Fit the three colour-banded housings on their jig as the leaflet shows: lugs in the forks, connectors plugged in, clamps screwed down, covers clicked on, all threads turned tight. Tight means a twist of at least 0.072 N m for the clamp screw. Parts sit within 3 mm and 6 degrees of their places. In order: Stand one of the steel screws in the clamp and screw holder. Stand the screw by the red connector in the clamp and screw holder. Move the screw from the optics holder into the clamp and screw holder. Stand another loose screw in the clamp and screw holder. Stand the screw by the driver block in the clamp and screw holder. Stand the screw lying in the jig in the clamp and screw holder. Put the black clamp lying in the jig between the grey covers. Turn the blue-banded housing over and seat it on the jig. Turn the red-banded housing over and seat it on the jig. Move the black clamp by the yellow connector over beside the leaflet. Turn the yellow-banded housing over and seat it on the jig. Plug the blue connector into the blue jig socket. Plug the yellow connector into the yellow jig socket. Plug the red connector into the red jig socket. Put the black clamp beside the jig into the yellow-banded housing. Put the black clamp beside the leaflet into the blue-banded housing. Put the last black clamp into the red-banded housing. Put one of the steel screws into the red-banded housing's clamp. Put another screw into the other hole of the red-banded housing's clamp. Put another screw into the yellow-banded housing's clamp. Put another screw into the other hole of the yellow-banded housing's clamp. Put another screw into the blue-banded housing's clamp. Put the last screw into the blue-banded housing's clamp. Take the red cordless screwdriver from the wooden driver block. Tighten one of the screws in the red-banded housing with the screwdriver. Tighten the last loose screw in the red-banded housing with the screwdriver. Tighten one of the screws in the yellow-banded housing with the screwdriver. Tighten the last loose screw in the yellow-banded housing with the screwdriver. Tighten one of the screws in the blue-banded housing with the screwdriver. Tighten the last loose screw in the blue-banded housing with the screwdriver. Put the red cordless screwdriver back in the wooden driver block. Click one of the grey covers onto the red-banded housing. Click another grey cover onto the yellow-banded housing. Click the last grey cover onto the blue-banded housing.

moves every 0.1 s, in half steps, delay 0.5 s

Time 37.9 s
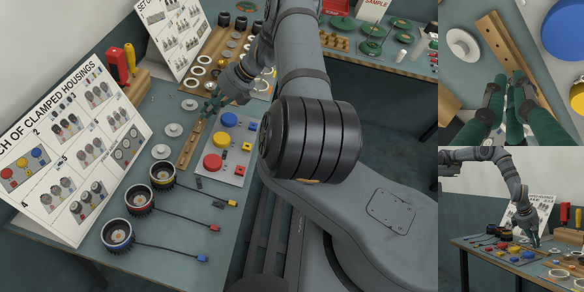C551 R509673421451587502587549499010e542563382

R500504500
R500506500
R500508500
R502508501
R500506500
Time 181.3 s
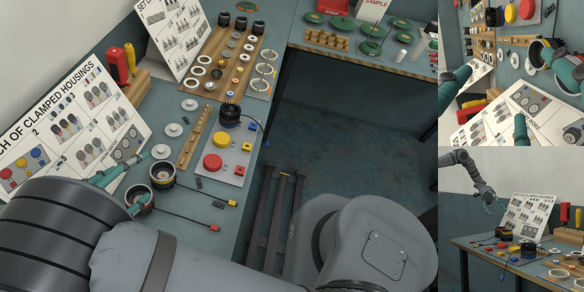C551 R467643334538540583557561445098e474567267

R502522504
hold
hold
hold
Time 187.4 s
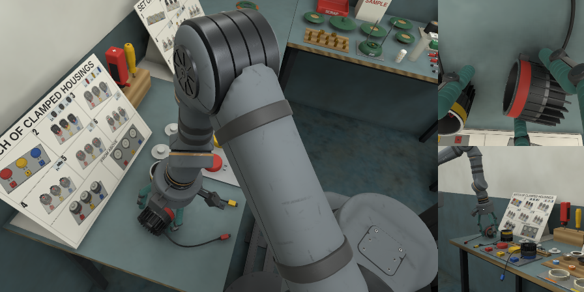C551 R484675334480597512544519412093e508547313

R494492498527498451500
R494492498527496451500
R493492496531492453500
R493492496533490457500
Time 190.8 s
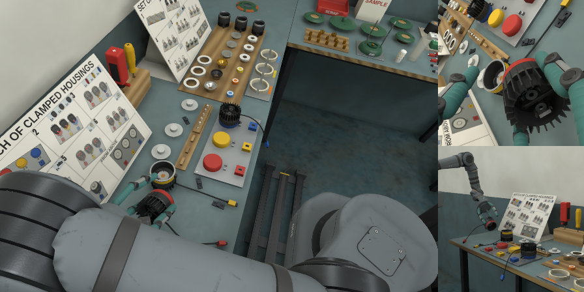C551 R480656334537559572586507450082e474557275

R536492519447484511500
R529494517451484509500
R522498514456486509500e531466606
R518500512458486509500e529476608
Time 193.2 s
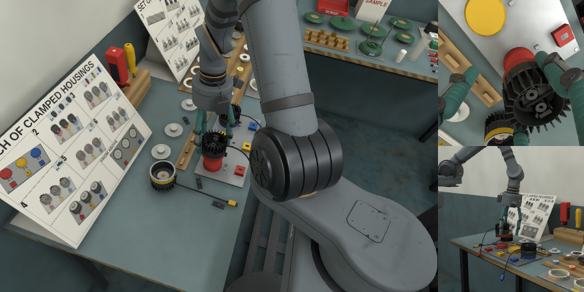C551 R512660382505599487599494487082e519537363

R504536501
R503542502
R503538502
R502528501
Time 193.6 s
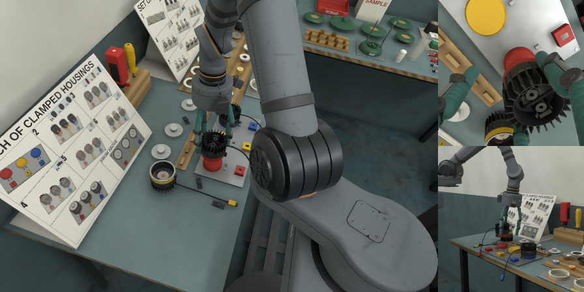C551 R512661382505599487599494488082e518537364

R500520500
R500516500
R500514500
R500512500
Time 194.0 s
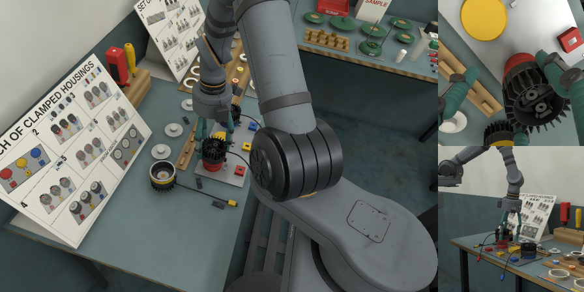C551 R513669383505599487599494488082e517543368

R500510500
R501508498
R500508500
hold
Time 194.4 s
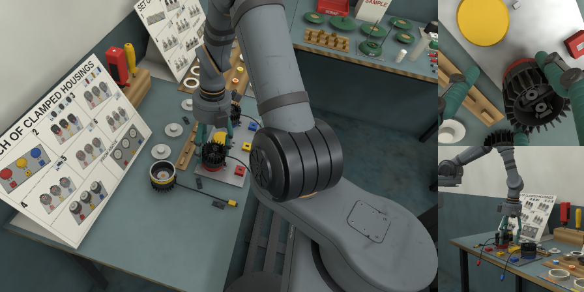C551 R513673383505599487599494488082e517546370

R500500500
hold
hold
hold
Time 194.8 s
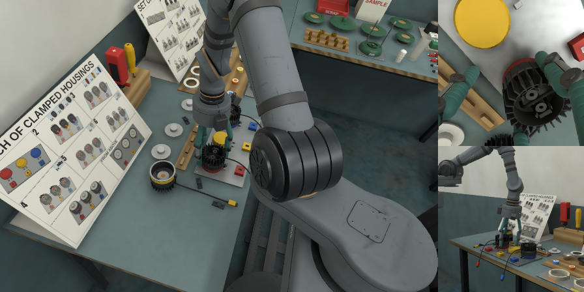C551 R513676383505599487599494487082e516548371

R500502500500500500513
hold
R500500500
hold
R500494500
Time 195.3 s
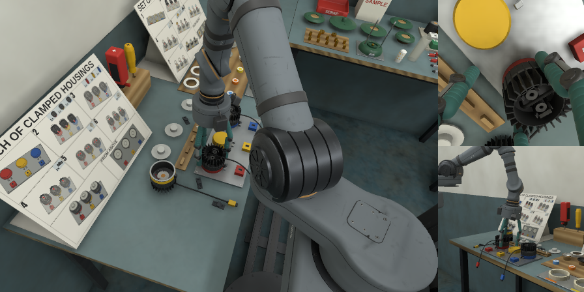C551 R513676383505599487599494488082e516548371

R500472500
R500450500
R501440498
R501438496500506500460
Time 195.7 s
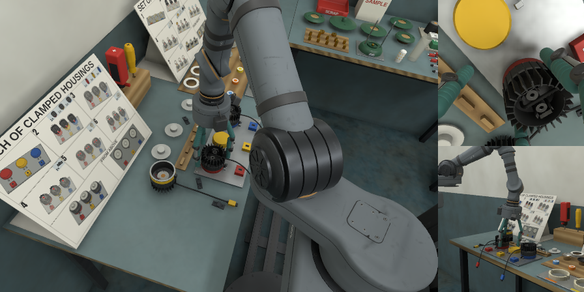C551 R513676383505599487599494488095e516548371

R500444488502524497460
R502454472503546495460
R506474444506562494460
R510492423507572493460
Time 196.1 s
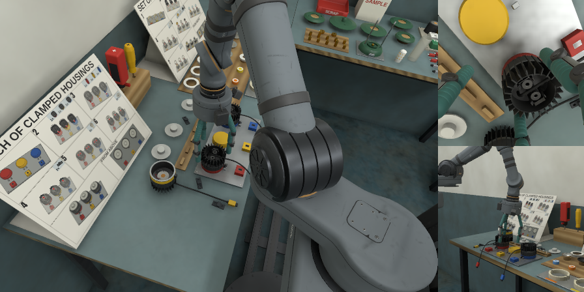C551 R513667383505599488599494487095e518541367

R511500414506576494460
R509500413506574494460
R511500414506574494500e495486432
R510504416507576497500e499494425
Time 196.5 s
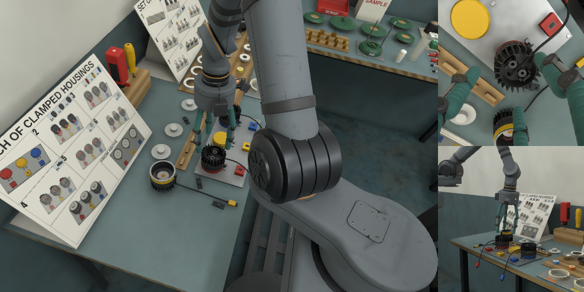C551 R514657376503599490590493458070e520532357

R508512422507576497500e499508432
R509524436504576498500e501520441
R506540454504576498500
R505552467504572498500
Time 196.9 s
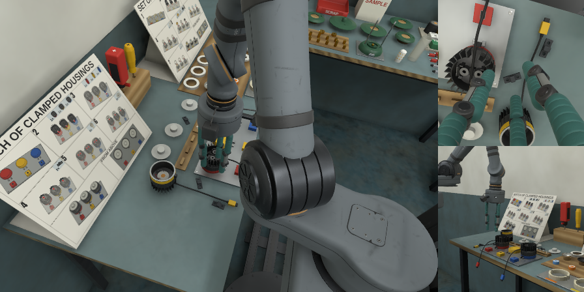C551 R516657358502600494553494415034e519527345

R501556484504562501500
R502550494504548501500
R503526492502528501500
hold
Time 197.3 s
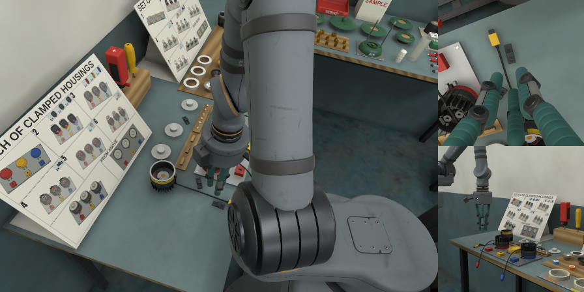C551 R517662344500600498497498400021e519531333

hold
hold
R507514500501498498500
R512528503
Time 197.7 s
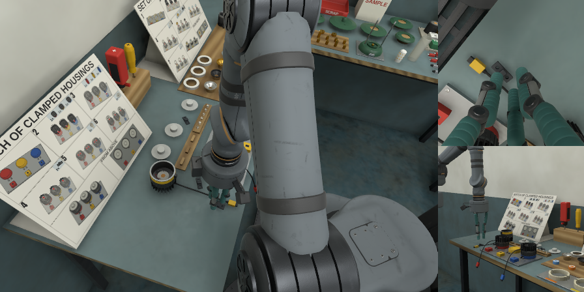C551 R518672341499600500463500407021e520540330

R509532504498498499500
R504526501500498500500
hold
R501504498501500498487
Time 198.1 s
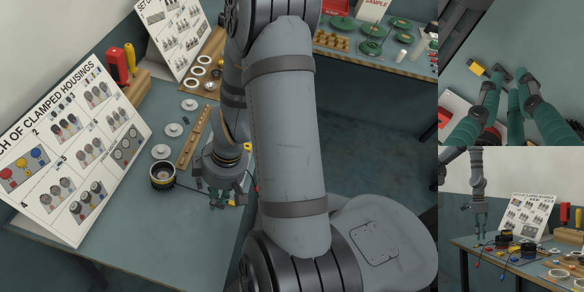C551 R518673341499600501462500407021e520541330

R500502500
R498504503500500500500
R500502500
hold
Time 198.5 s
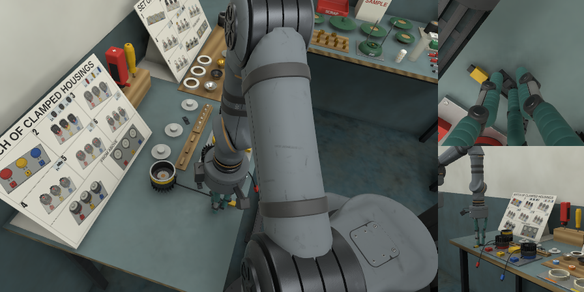C551 R520678342500600500463500407021e521547331

hold
hold
hold
hold
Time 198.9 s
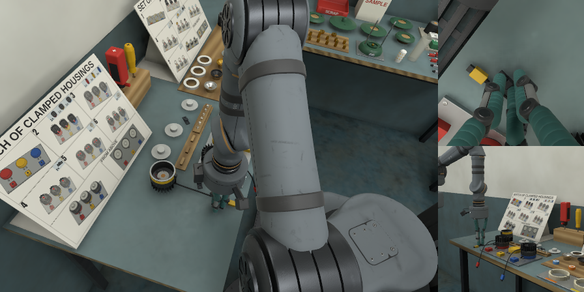C551 R519679342500600501463501407013e520546333

hold
hold
hold
hold
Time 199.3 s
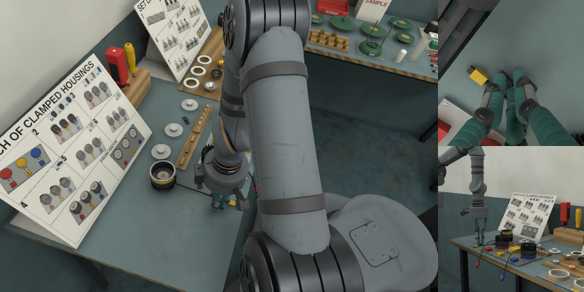C551 R520679342500600501463501407012e521547333

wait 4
R500482500
R500462500
R500448500
R500446500
R499448502
R499456502
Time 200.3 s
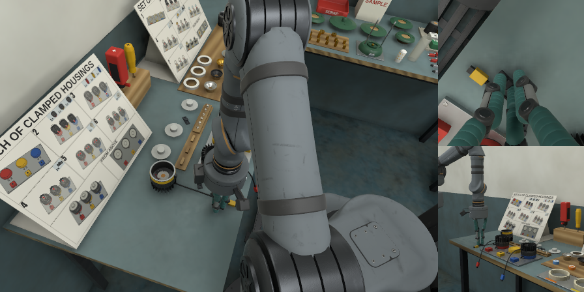C551 R520679342500600501463501407012e521545333

R500474500
hold
hold
R500500500
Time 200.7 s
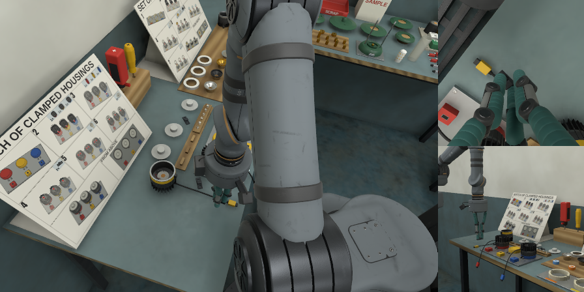C551 R520667342500600501463501407012e520534332

hold
hold
R499500502
R497498508499496502500
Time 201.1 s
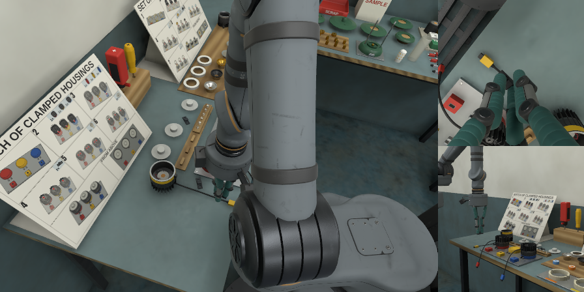C551 R520663342500600501463501407012e521531332

R493496514499490502500
R490492522500486500500e496494514
R487492530500482500500e491492521
R484490539501476503500e497492519
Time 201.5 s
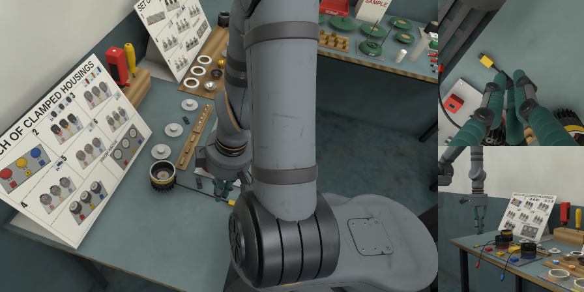C551 R519663342500600501463501407012e521531333

R483486544501472503500e497492519
R484482547499468504500e502488518
R484478554499464504500e504490519
R486478558501462503500e503490524
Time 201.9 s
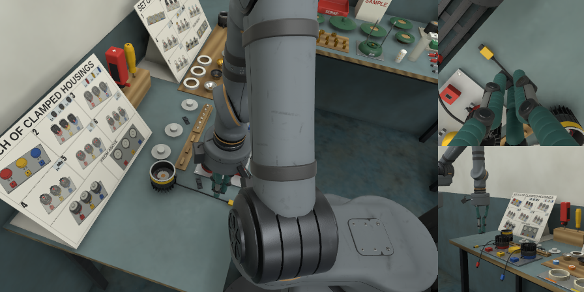C551 R518661346500600500473500404012e520530335

R489476560501460503500e507488529
R491474561501456503500e510488528
R495472559501454503500e515488529
R500472558502454501500e518488527
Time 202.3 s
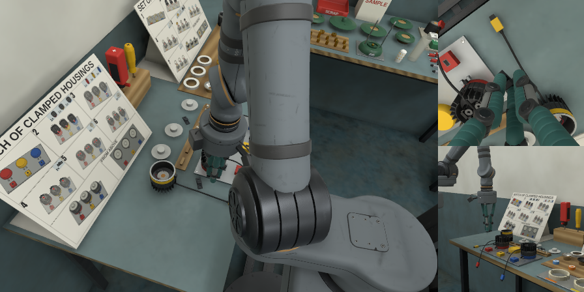C551 R514658356498600500497499400012e519528340

R504470555502454501500e524488525
R508468553501454503500e528488523
R513468549501454503500e532488521
R516468544502454501500e535488520
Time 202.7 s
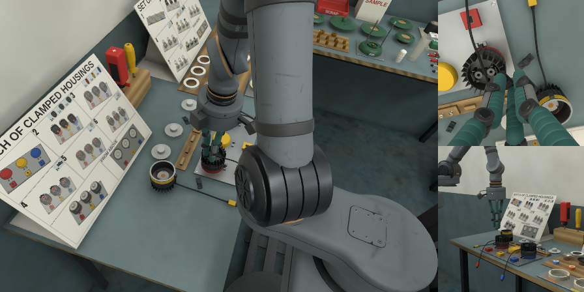C551 R512653368497600499525500403012e520526344

R520470539503456499500e535490516
R520470535501460498500e536492511
R522470529500464500500e535492509
R521470526500466500500e536492504
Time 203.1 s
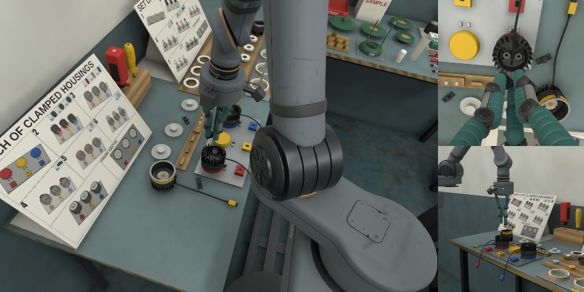C551 R514645381497600499561501421012e527522350

R520474520501468498500e534494503
R521478516501472498500e531494501
R518482512500478500500e526494500
R513484509500482500500e522496500
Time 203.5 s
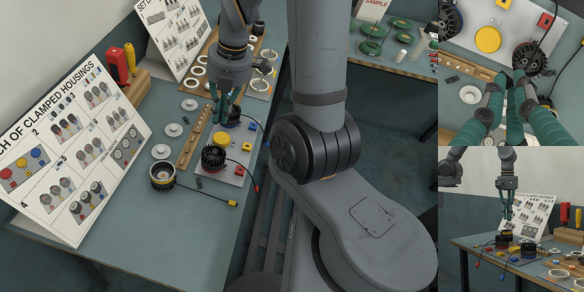C551 R519638388499600499582501443012e534520353

R510488507500486500500e517496499
R508492505500490500500e512498500
hold
R502498501
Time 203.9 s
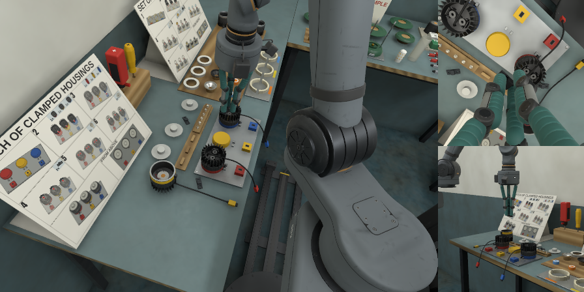C551 R523633392500600500592500460012e539519353

hold
hold
hold
R496504499
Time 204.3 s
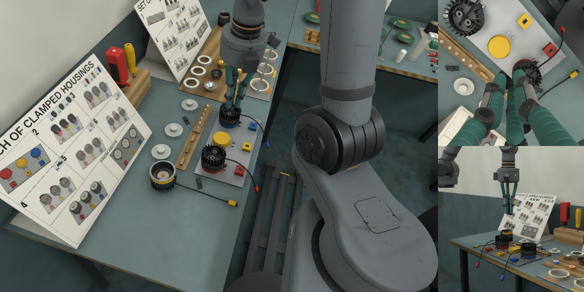C551 R525631393500600500595500469012e543518353

R474520507
R450538515
R429554520501500498500
R419562525
R414566525
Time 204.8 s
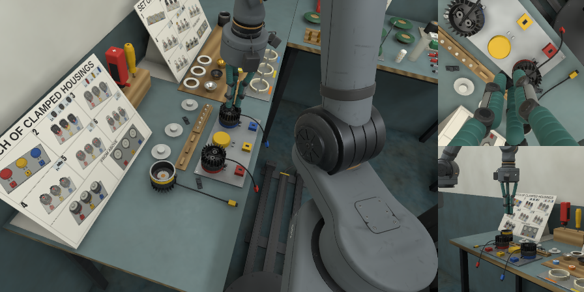C551 R525631393500600500595500469012e544518353

R414566525
R414564525
R414564525503500502500
R415566528
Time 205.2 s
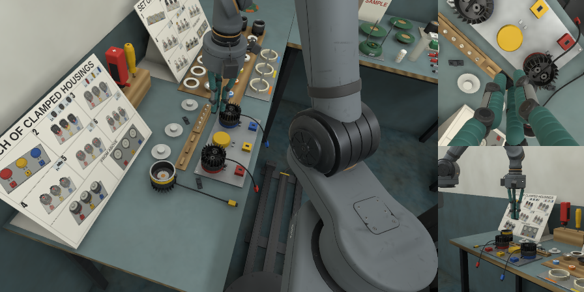C551 R511642397501600499595499469012e531527362

R415566528
R416564526
R417562524
R431552521
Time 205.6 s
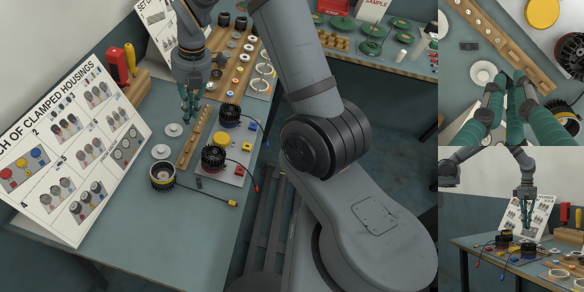C551 R492656402501600499595498469012e515541369

R449538516
R472520510
hold
hold
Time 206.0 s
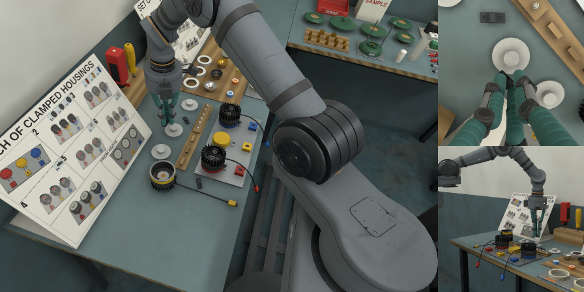C551 R474671408501600499595498469012e503561372

R501498503502500501500
hold
R500500500
hold
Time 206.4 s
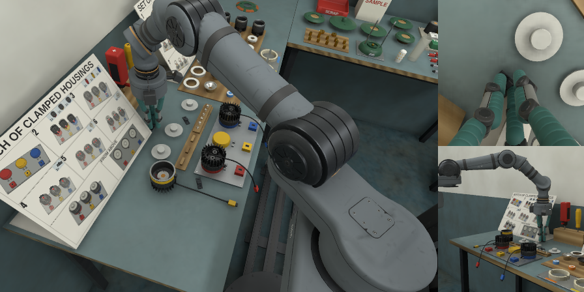C551 R467676410501600500595499469012e499570372

hold
hold
hold
hold
hold
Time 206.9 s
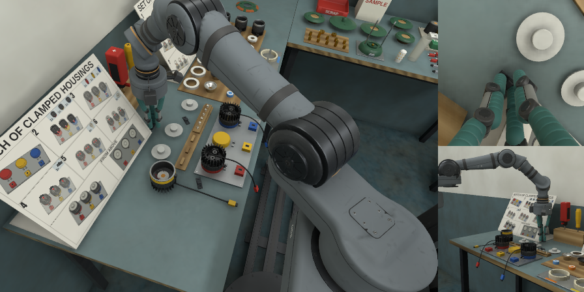C551 R467676410500600501595500469012e499569372

hold
R499508502499500502500
R499514504501498503500
R501514503
R500510500
hold
R500500500500500500510
R500500500500500500509
R500500500
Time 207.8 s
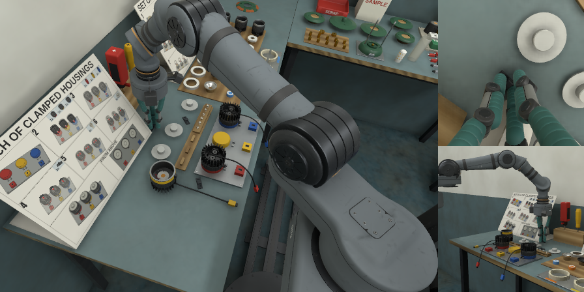C551 R467678411499600501595501470012e499571373

hold
hold
hold
hold
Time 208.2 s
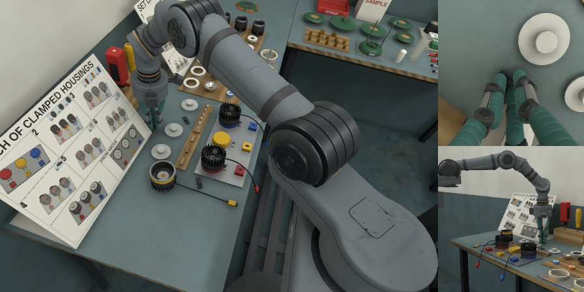C551 R467679411499600501595501470012e499571373

hold
R500472500503502499500
R500442500507506497540
R502418501519512489540
R505412496533522479540
R508426474541526477540
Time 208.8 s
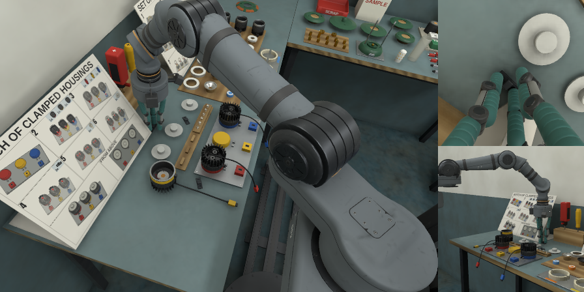C551 R467679411499600501595501470021e499571373

R511448447545526479540
R516472424545526479540
R516488410546526480540
R516496403549524484536
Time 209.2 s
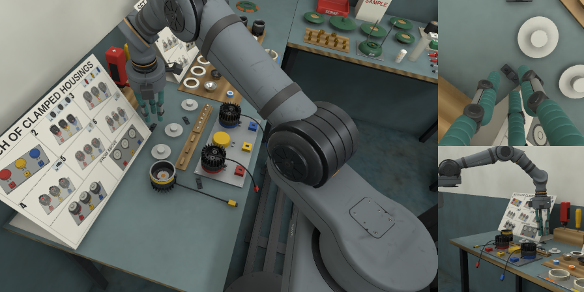C551 R468665411504599511593500464032e498561369

R517496398550522485500
R519494398552520486500
R517494398553518489500
R517496398553518489500
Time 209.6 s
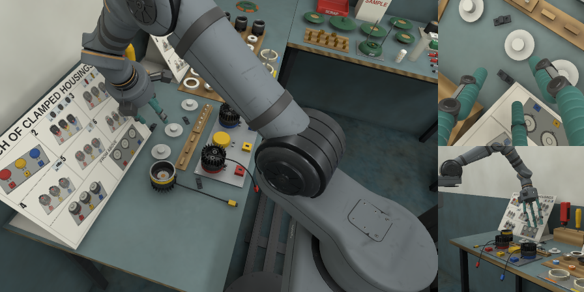C551 R470656398522589539584502446067e489547350

R516500403553516492500
R513516418553514492500
R509534439552512494500
R507548464545508496500
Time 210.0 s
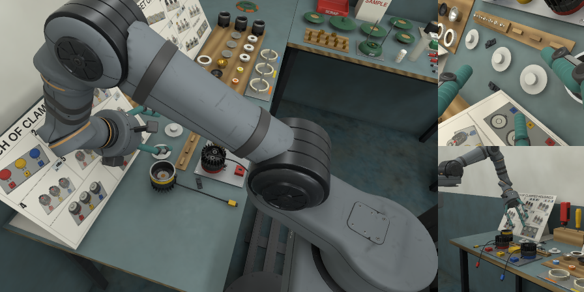C551 R474655374539564566575520436098e470554319

R505552484535504497500
R505534496520502499500
R502514501
R499502502
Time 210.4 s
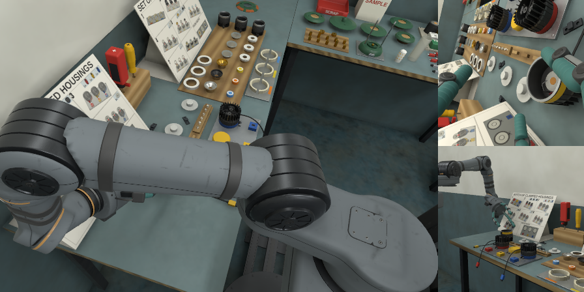C551 R476658356550532580569541440098e459579297

hold
R499502502
R504510508
R509518515498498499500
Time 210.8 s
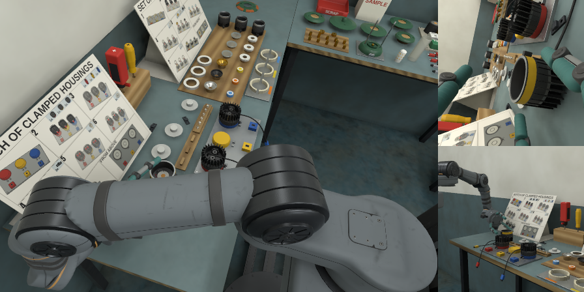C551 R477665353553517583568550447098e460598292

R512518522
R512516522
R512512522
R511506519
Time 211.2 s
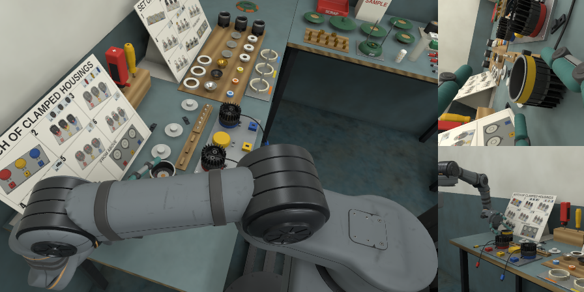C551 R477666354552517583568550447098e460599293

R508502513
hold
hold
R498500499500500500472
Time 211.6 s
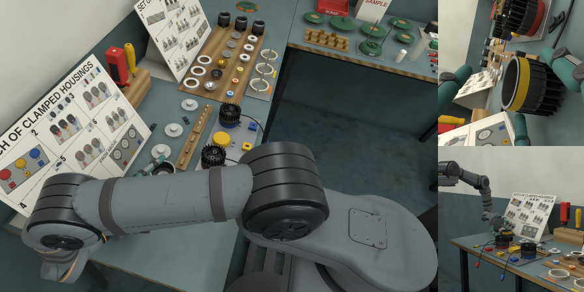C551 R479670358552518584569549447098e460601296

hold
hold
hold
hold
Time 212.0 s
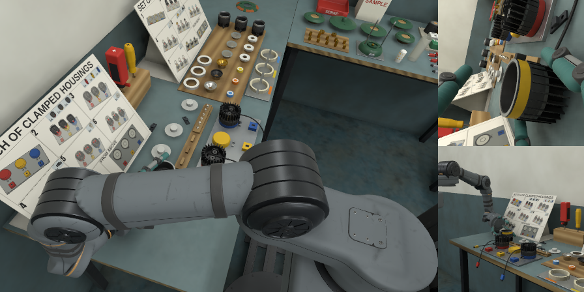C551 R481670360552518584569549447098e461601298

hold
hold
hold
hold
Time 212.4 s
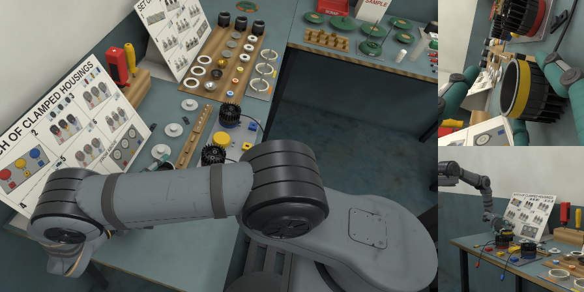C551 R481670360552518584569549447081e461601298

hold
hold
hold
hold
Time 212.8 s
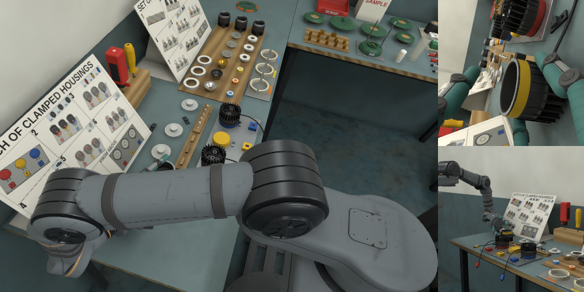C551 R481670360552518584569549447080e461601298

hold
R500480500483500511500
R502464501467500521500
R506464499459502526500
R507474497456502526500
R503486495454502527500
R504494493454502527500
R503500495455502528500e564402566
